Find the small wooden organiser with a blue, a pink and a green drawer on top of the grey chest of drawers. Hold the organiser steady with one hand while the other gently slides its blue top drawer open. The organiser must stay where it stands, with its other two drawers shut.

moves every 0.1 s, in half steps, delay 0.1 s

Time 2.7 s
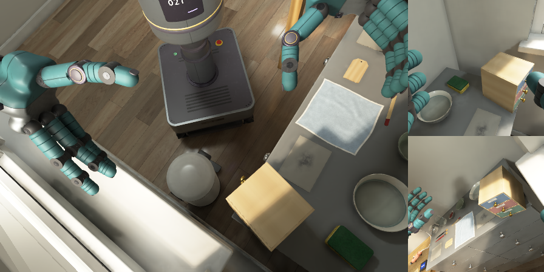C567 R436604294587531462453572450202t500381732i537659712m500616735r463658712e345484389 L546611317486527405402509517159t500595732i537408734m500408734r463408734e567480432

hold
hold
R506486504512504499500t500502500m500498500 L494498492502502498500t500496500i500503500m500503500r500503500
R516476509524510499500t500508500m500492500 L489498481506504494500t500490500i500508500m500508500r500508500
R530464511536518500500t500512500m500488500 L483498467510506490500t500487500i500513500m500513500r500513500
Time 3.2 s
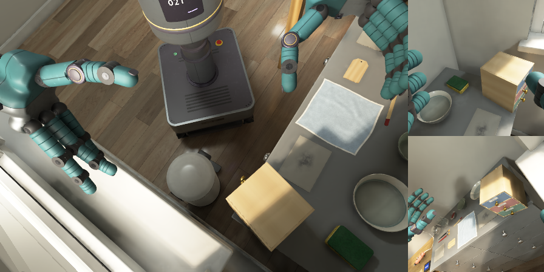C567 R437602294587532463453576455202t500382732i537658712m500615735r463664707e346483389 L545611316485528405402509518156t500593732i537409734m500409734r463409734e567480432

R541460514544524498500t500511500m500489500 L480498459515508489500i500513500m500513500r500513500
R552470512548528498500t500508499m500489499 L476500455519510489500i500513500m500513500r500513500
R556490510548530498500t500507500m500489500 L476500455519510489500t500496500i500513500m500513500r500513500
R554512506546532498500t500506500m500489500 L476500455517510487500t500495500i500513500m500513500r500513500
R548528502544532496500t500507500m500488500 L476500455517508487500t500492500i500512500m500512500r500512500
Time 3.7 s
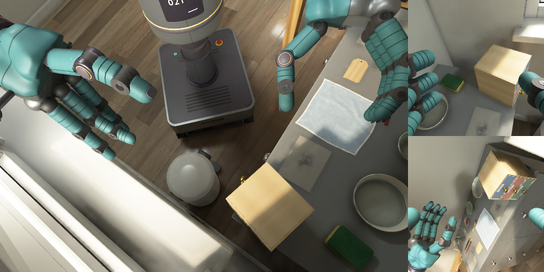C567 R450599297577549460449586509168t500398732i537658712m500594735r463664707e357469399 L539613303480543412406516530122t500581732i537431734m500431734r463431734e560475430

R542538500544534496500t500507500m500489500 L474502455517508487500t500490500i500512500m500512500r500512500
R538542500542536496500t500508500m500489500 L472502455517510487500t500490500i500512500m500512500r500512500
R536546500540536496500t500508499m500488500 L474502457517510489500t500490500i500512500m500512500r500512500
R534548497540538496500t500509499m500488500 L476504457517508489500t500489500i500512500m500512500r500512500e479504473
R532548495538540496500t500509500m500488500 L476506457517508487500t500488500i500512500m500512500r500512500e485510469
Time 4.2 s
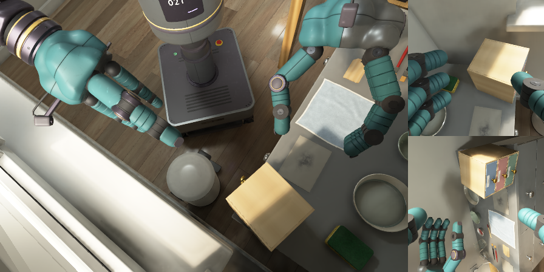C567 R461612296566563459465574557138t500409732i537658712m500576735r463664707e365470393 L533616291477558422411520541090t500568732i537449734m500449734r463449734e555475426

R532548495536540496500t500509500m500488500 L474506457517510487500t500488500i500512500m500512500r500512500e497516470
R526540497528534495500t500510500m500488500 L481504467512508491500t500488500i500512500m500512500r500512500e509520476
R518530499520526497500t500510500m500488500 L485504477508504492500t500488500i500511500m500511500r500511500e519526483
R514524499516522499500t500510500m500488500 L483506483506504494500t500488500i500504500m500504500r500504500e542540490
R512522497516522499500t500510500m500488500 L487504481506504494500t500488500i500504500m500504500r500504500e564556495
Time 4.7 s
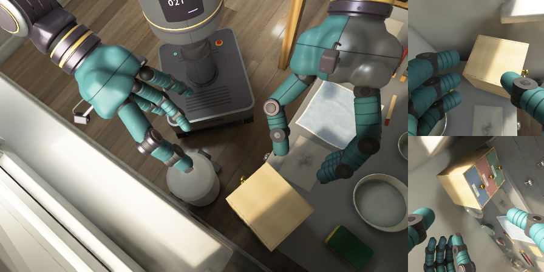C567 R467623295557571459489556582108t500422732i537658712m500558735r463664707e373474386 L527619282478569431416522550057t500550732i537465734m500465734r463465734e559480422

R516526497516522497500t500510500m500488495 L489508477506506494500t500488500e582576496
R516528497516522497500t500510500m500488487 L491502476506506494500t500493500i500499500m500499500r500499500e588588498
R518526497516524497500t500511500m500489482 L493502476506504496500t500494498i500504499m500504499r500504499e559572489
R516530497518528497500t500512500m500489482 L483502477506506496500t500497500i500501500m500501500r500501500e533560477
R522540493522536495500t500512500m500489488 L477512471508508492500t500496499
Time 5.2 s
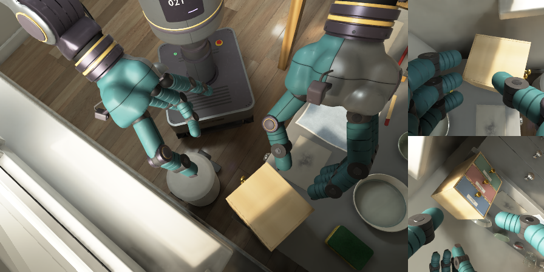C567 R472632293550576459510541590073t500437732i537658712m500538716r463664707e383476381 L524621275479576438420522555042t500539731i537468734m500468734r463468734e575497420

R530552491528544493500t500512498m500490494 L474518463512510491500t500487497i500505499m500505499r500505499
R535558487528548491500t500512491 L472522461514510491500t500498500i500500501m500500501r500500501
R537558488526550491500t500512485 L474526463515510489500t500497500i500502500m500502500r500502500
R541554488524550493500t500511482m500498500 L471526467513510489500t500504502i500497501m500497501r500497501
R543548486522548493500t500512483e617530481 L471528473513508489500
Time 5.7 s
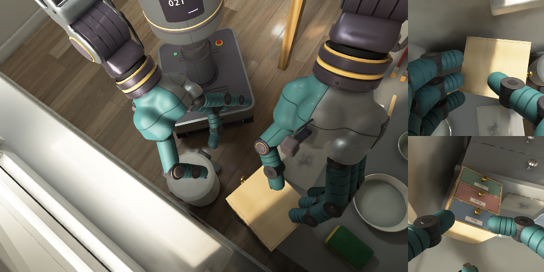C567 R481648290540583461552514584043t500457718i537658712m500528710r463664707e405483374 L518629266480585452428521566036t500533731i537469734m500469734r463469734e573511405

R543540488518544495500t500510489 L477528479511508488500
R539530488514538495500t500507495 L481524485508506490500
R532516491510528496500t500505499 L486518491506504492500
R522504495506518498500t500494506i500505495m500496499r500499501 L490510496504502494500e485524477
R510498496t500492505i500506495m500501500r500500499 L494502500
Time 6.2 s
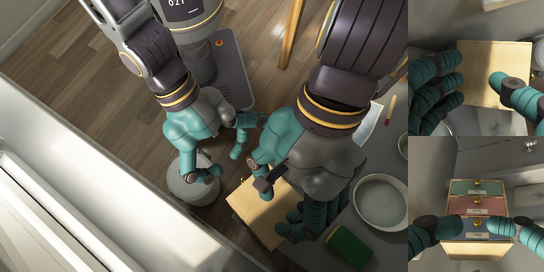C567 R491656287533587462576500565032t500467708i537658712m500527710r463664707e424488372 L514636262484591461433519572039t500535732i537468735m500468735r463468735e566518395

R502498502t500499500m500501500r500500499
Rt500506497r500501499
Ri500504496
Rt500505499
hold
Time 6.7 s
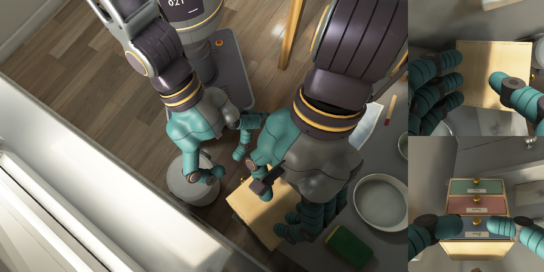C567 R491656287532587462576501565031t500468708i537661709m500528710r463665706e425488373 L514636262484591461433519572039t500535732i537467735m500467735r463467735e566518395

R496498502i500505496 L498498502
hold
Ri500503497 L496496502
R496496502
hold
R498496502t500501500m500499500
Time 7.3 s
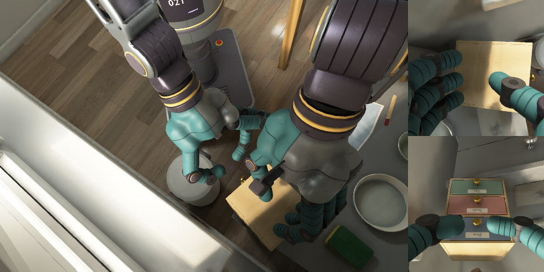C567 R491656287532587462576501565030t500469708i537664706m500528710r463665706e425488373 L514636262484591461433519572039t500535732i537467735m500467735r463467735e566518395

R504502496t500505500m500495500 L496504502
R513508489 L494518504498502500500
R521514479502502498500t500503498i500499501m500496498r500498502 L494528504
R525514473t500499500i500499500m500499500r500500501 L496530504500502500500
R523512473500502500500t500500499i500499501m500497499r500499501 L496524504500502500500
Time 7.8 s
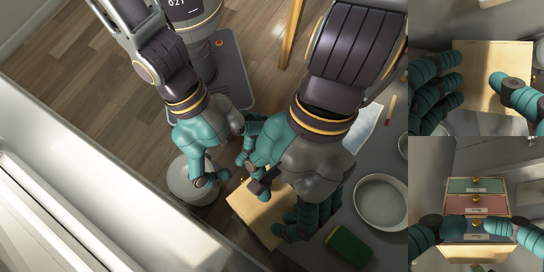C567 R495660283532587463576499564021t500473707i537663707m500523709r463664707e426493369 L514642262484591461434520573039t500535732i537467735m500467735r463467735e566520394

R519508479t500505497i500493506m500490496r500493506e509532480 L498518504
R515504485t500501500i500498502m500500501r500496504e503526482 L498512504
R506500490498502498500t500501501i500502498r500506495e499520486 L498510502
R504498494r500506494e498514490 L500512502500500498500
Rr500506494e498512492 Lt500502501
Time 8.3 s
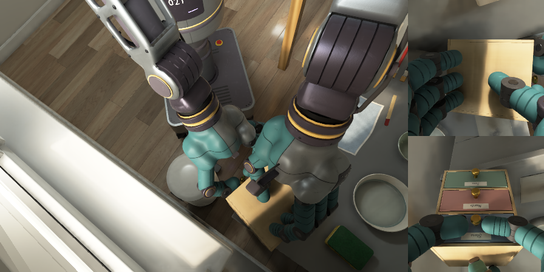C567 R499661279532587462577499563019t500474708i537663707m500522710r463662709e427497366 L513644262484590461434520573038t500534731i537467735m500467735r463467735e566522393

R498498500
Lt500503502
Rt500502500m500499500 Lr500501500
Rt500506500m500495500 Lt500504502
hold
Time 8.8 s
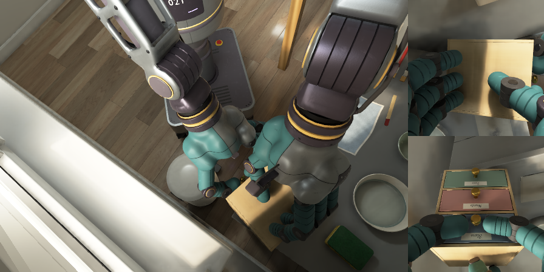C567 R499662278532587462577499563017t500476708i537664706m500521711r463664706e427497366 L513644262483591461435519573038t500534731i537467735m500467735r463467735e566522393

Rm500495500
Rt500504500m500495500 Lt500505502
Rm500499500
Rt500499499m500498499
Rt500501498i500496504m500495497r500496504
Rt500502498i500493506m500494497r500494505 Lt500506502
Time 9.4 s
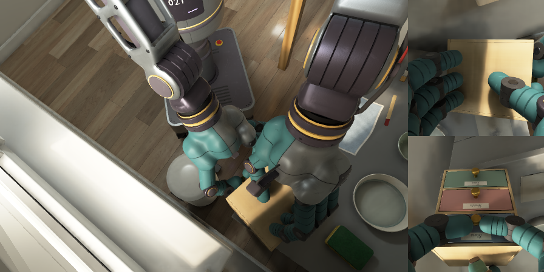C567 R499661278532587462577499563008t500480708i537664706m500517711r463664706e427497366 L513644262483591461435519573038t500534732i537467735m500467735r463467735e566522393

Ri500492507r500492507
Ri500493506r500493506 Lr500501500
Ri500495504r500495504 Lt500506502
R496498504i500496503m500495498r500496503
R492498510t500503499i500496503r500495503 Lt500507502
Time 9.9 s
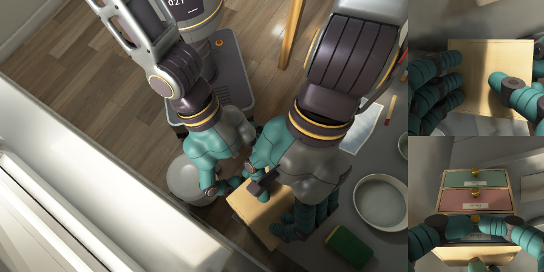C567 R499661279532587462577500563007t500481707i537653716m500516710r463654715e428497367 L513644262483591461435519573039t500534732i537467735m500467735r463467735e566522393

R487498513i500496503m500494497r500495503
R481498519t500504498i500495503m500493497r500495503
R479496523t500505497i500495503m500492496r500496503
R475496529i500496503m500491496r500496503
R473496531t500506497i500496502m500490495r500496503
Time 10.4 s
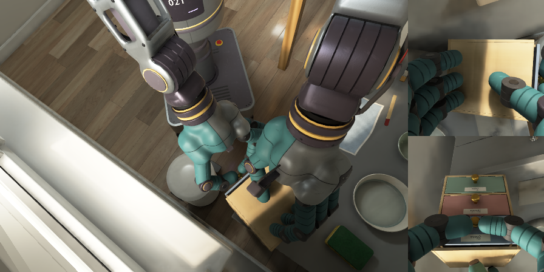C567 R495661283532586462577499564007t500480708i537647720m500516711r463647720e429494369 L513644262483591461435519573039t500535732i537467735m500467735r463468735e566522393

R473496533t500507496i500496503m500489494r500496503 Lt500507503
R471498533i500496503r500496503
R473498533t500508495i500496502m500488493r500496502
R473498533i500496502m500487493r500496502 Lt500508502
R475498531t500509495i500496502r500496502 Lr500499500
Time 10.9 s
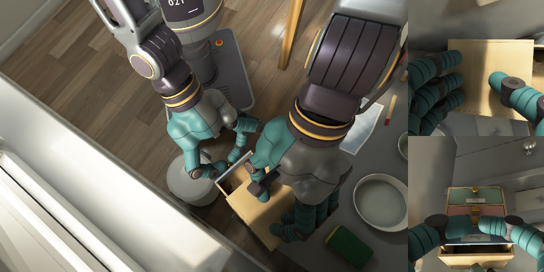C567 R489661291533586461577499564007t500481708i537640724m500516711r463640724e431489374 L513644262483591461435519573039t500535732i537467735m500467735r463468735e566522393

R475498529i500497502m500486492r500497502
R479498525i500496502m500485492r500496502
R481498521t500510494i500496502m500484491r500496502
R485498517i500496502r500496502
R487498513t500511493i500496502m500483490r500496502
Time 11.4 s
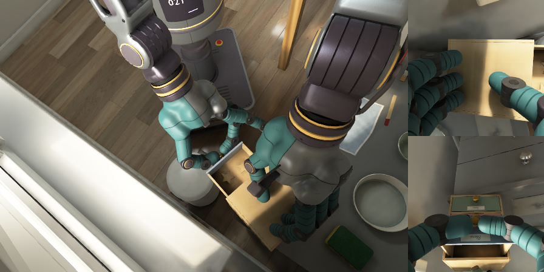C567 R484661296532586461577500564006t500481709i537635727m500516711r463635727e432486377 L513644262483591461434519573039t500535732i537467735m500467735r463468734e566522393

Ri500496503r500496503 Lt500509503
R496498504i500495503m500482489r500495503
hold
Rt500512492i500495502m500480488r500495502
Rt500511493m500482489 Lt500510503i500499500m500499500r500499500
Rt500505497i500499500m500492496r500499500 L498512504t500516502i500494500m500494500r500494500
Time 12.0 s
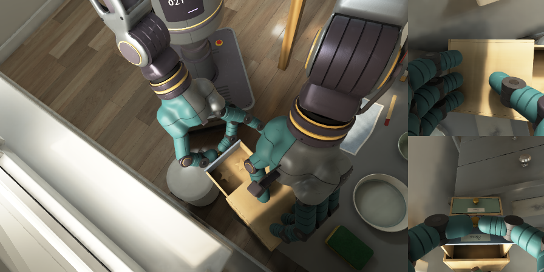C567 R484661297532587462577500564006t500481708i537627731m500516711r463627731e432486377 L513644262483591461434519573040t500535732i537467735m500467735r463467734e566522393

R496496502t500499500i500503499m500500501r500503499 L498510504t500517502
R498494502m500501500 L498508504t500518502
R498492502t500498500m500502500 L496506506
Rt500497500m500503499 L496502508t500516503
R498494502t500494500i500512493m500507500r500512493 L496500506
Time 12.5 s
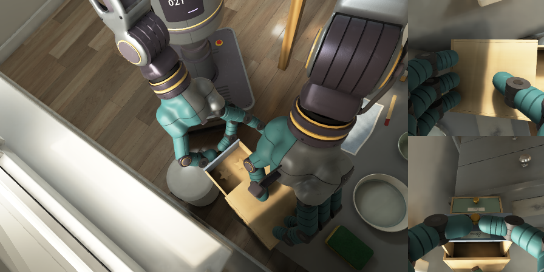C567 R483661297532587462577500564010t500479708i537630730m500517711r463630730e432485377 L514643262483590461434519573054t500544732i537462735m500462735r463461735e566522393

R498490502t500489500i500522487m500511500r500522487 L496492506
R498486504t500486501i500522486m500514500r500524485 L496482506t500508502
R491476512t500490500i500520486r500520485 L498466508t500503501e502494504
R483464521i500513489r500512490 L501450512t500493499
R475452533t500498499i500509492r500508493 L507442520t500489498
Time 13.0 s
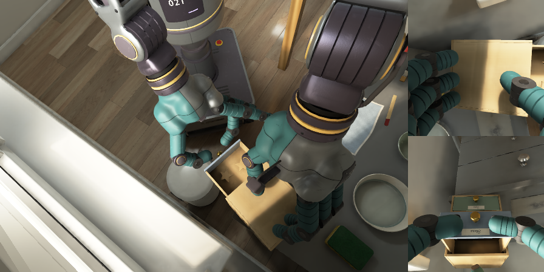C567 R482656299532587462577500564038t500466708i537659711m500532711r463659711e429481380 L514637263484590460435520573062t500552734i537462735m500462735r463461735e567518396

R468448543i500505496r500505496 L509440526t500490498
R466450543m500500499 L507444526t500493499
R468458537i500501499r500501499 L507450522
R477468527 L505464518e509494512
R485478517 L505476512
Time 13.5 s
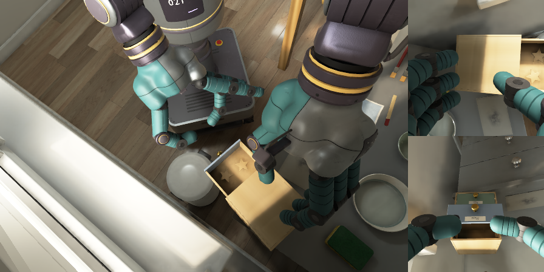C567 R474645308532586461577500564039t500465708i537663707m500532710r463662709e421470390 L516624269484590460435521573052t500542732i537462735m500462735r463461735e569509403

R492490510i500501499r500503497 L502488508
hold
hold
hold
R498496502
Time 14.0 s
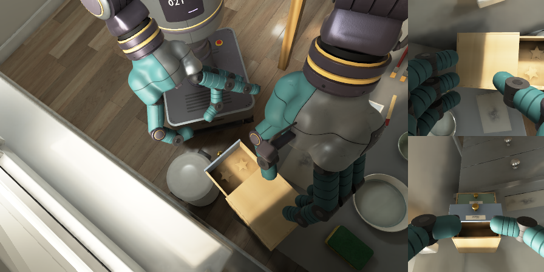C567 R474644309532587462577500564039t500465708i537664707m500532710r463661710e420469390 L517623270484591461435520573052t500541732i537462735m500462735r463461735e570509404

hold
hold
R498496502 L496496504
hold
hold
hold
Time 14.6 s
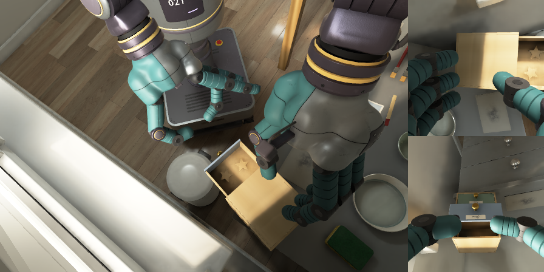C567 R474643309532587462577500564039t500465708i537664707m500532710r463661710e419469390 L517623270484590461435520573052t500541732i537462735m500462735r463461735e570508404

hold
hold
hold
hold
hold
